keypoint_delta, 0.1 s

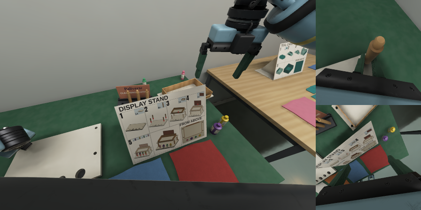R 185 177 292, 0 100 0, 100 0 -2, 110. L -675 513 197, -69 71 14, 20 0 98, 21. Base. Camera 1371, 0 74 67, 100 0 0

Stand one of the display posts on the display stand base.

R500500500 L500497500496500480504500520 B500500500
